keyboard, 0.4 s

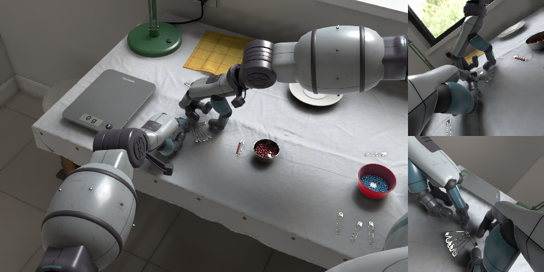R 7 875 867, -4 100 -1, -87 -3 49, 12, tips 24 35 133, 26 81 135, 9 54 93. L -81 886 775, 10 96 25, -33 27 -90, 0, tips 44 -95 117, 41 -135 150, 8 -50 80. Camera 877, 0 73 68, 100 -1 0

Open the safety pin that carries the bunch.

R> f1 L> index -1 0 0
